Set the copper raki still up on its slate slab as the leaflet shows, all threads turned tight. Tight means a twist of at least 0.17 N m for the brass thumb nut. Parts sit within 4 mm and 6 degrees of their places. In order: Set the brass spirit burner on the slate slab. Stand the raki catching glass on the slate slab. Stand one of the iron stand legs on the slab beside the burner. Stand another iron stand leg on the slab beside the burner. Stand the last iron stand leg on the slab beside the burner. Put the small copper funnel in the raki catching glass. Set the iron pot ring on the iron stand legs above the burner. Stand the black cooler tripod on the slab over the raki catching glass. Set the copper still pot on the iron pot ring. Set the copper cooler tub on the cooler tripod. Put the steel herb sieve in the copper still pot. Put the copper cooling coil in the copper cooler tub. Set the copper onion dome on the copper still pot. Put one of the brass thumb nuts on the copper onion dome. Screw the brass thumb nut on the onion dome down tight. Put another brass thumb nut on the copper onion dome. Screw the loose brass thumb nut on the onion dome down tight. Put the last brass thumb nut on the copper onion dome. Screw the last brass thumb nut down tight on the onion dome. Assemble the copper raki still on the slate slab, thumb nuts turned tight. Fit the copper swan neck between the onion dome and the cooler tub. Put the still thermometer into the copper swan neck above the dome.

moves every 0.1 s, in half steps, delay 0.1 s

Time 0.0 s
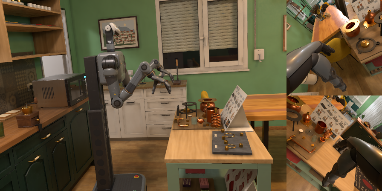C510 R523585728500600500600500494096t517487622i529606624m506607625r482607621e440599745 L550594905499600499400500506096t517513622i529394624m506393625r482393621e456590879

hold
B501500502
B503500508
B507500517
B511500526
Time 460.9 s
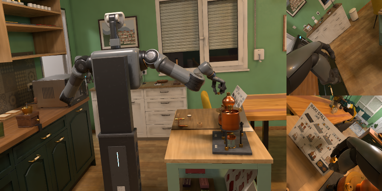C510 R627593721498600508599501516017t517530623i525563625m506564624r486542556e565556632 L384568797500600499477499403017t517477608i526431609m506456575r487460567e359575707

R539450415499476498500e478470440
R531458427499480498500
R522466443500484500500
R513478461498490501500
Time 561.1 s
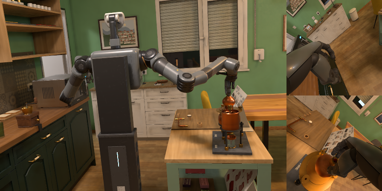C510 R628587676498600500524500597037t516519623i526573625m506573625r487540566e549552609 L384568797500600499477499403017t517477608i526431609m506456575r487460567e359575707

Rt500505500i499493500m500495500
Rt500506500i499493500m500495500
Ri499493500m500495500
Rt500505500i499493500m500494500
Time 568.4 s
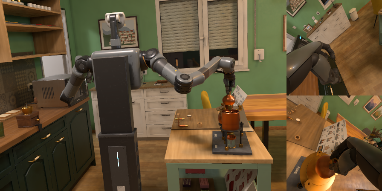C510 R627584676498600500546501589013t514529623i524556625m506560625r486543557e545552607 L384568797500600499477499403017t517477608i526431609m506456575r487460567e359575707

hold
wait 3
R493484498
R491482499
R491482499
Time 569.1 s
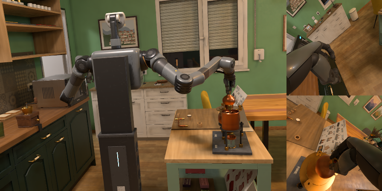C510 R628584676498600500546501589013t514529623i524556625m506560625r486543557e545552607 L384568797500600499477499403017t517477608i526431609m506456575r487460567e359575707

hold
hold
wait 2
R496484501
hold
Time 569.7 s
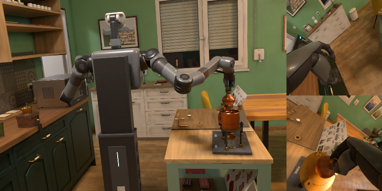C510 R627584676498600500546501589013t514529623i524556625m506560625r486543557e544552607 L384568797500600499477499403017t517477608i526431609m506456575r487460567e359575707

hold
R494486500499502498500
hold
hold
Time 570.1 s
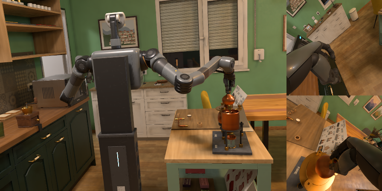C510 R627584676498600500546501589013t514529623i524556625m506560625r486543557e545552607 L384568797500600499477499403017t517477608i526431609m506456575r487460567e359575707

hold
hold
hold
R496486501
R499486503499498498500
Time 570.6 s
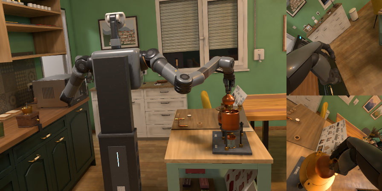C510 R627584676498600500547501588013t514529623i524556625m506560625r486543557e544552607 L384568797500600499477499403017t517477608i526431609m506456575r487460567e359575707

hold
hold
R496484499500500500500
hold
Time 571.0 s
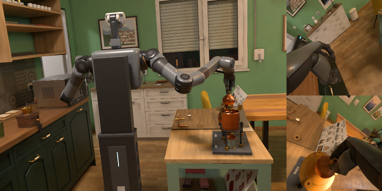C510 R628584676499600500546501589013t514529623i524556625m506560625r486543557e545552607 L385568797500600499477499403017t517477608i526431609m506456575r487460567e359575707

hold
hold
hold
hold
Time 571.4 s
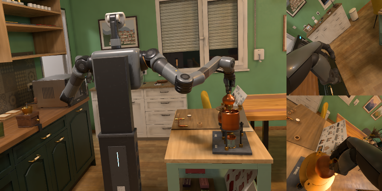C510 R628584676498600500546501589013t514529623i524556625m506560625r486543557e545552607 L384568797500600499477499403017t517477608i526431609m506456575r487460567e359575707

hold
hold
hold
R493490498
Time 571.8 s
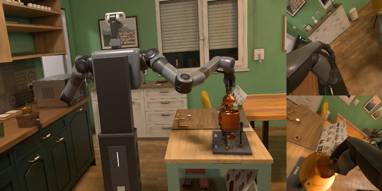C510 R628584676498600500546501589013t514529623i524556625m506560625r486543557e545552607 L384568797500600499477499403017t517477608i526431609m506456575r487460567e359575707

R493494498
R496496499
R496496499
R496496499
